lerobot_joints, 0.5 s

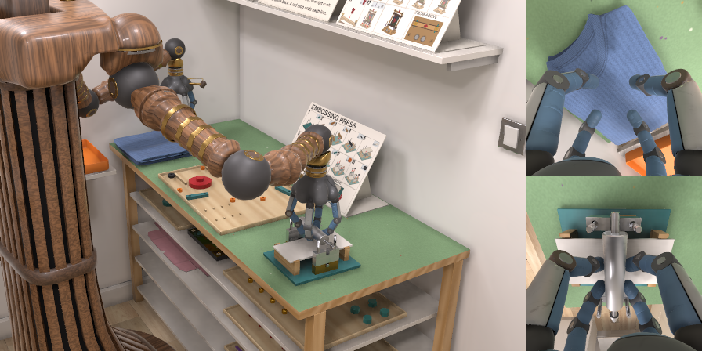R joints 91 77 -104 119 72 -84 85, 487 -503 104, 0 0 -100, 57 -82 0, 41, tips 0 -31 178, 31 2 178, 2 30 178, -29 -1 178. L joints 62 48 -58 93 44 -116 98, 665 507 137, 0 0 -100, 0 -100 0, 70, tips 0 45 179, 45 0 179, 0 -45 179, -45 0 179. Torso joints 370. Base. Camera -706 -1751 1030, 57 71 -40, 78 -62 1
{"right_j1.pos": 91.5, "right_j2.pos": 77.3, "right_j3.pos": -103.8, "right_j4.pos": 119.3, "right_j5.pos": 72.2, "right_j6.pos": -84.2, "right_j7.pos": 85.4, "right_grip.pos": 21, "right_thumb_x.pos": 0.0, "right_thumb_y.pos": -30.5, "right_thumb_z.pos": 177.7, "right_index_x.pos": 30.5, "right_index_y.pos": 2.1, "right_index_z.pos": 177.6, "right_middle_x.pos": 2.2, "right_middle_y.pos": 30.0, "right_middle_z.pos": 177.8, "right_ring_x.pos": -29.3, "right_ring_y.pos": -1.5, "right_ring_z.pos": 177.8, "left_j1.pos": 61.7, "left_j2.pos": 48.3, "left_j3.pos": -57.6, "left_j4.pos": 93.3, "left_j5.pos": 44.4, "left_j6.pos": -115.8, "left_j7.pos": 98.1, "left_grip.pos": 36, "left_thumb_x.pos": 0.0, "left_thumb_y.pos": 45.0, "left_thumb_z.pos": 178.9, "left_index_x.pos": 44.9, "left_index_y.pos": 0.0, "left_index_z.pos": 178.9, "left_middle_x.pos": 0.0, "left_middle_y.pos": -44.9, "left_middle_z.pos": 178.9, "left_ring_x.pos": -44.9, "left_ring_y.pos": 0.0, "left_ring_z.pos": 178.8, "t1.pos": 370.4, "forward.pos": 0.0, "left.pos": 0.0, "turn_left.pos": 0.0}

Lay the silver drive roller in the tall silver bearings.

{"right_j1.pos": 92.2, "right_j2.pos": 76.4, "right_j3.pos": -104.7, "right_j4.pos": 118.6, "right_j5.pos": 71.2, "right_j6.pos": -83.3, "right_j7.pos": 84.4, "right_grip.pos": 13, "right_thumb_x.pos": 1.0, "right_thumb_y.pos": -19.6, "right_thumb_z.pos": 172.7, "right_index_x.pos": 16.5, "right_index_y.pos": -8.8, "right_index_z.pos": 171.5, "right_middle_x.pos": -9.7, "right_middle_y.pos": 16.9, "right_middle_z.pos": 171.0, "right_ring_x.pos": -14.2, "right_ring_y.pos": 9.3, "right_ring_z.pos": 170.6, "left_j1.pos": 61.7, "left_j2.pos": 48.3, "left_j3.pos": -57.6, "left_j4.pos": 93.3, "left_j5.pos": 44.4, "left_j6.pos": -115.8, "left_j7.pos": 98.1, "left_grip.pos": 36, "left_thumb_x.pos": 0.0, "left_thumb_y.pos": 44.9, "left_thumb_z.pos": 179.2, "left_index_x.pos": 44.6, "left_index_y.pos": 0.0, "left_index_z.pos": 179.3, "left_middle_x.pos": 0.0, "left_middle_y.pos": -44.6, "left_middle_z.pos": 179.3, "left_ring_x.pos": -44.6, "left_ring_y.pos": 0.0, "left_ring_z.pos": 179.3, "t1.pos": 370.5, "forward.pos": -0.1, "left.pos": 0.0, "turn_left.pos": 0.0}
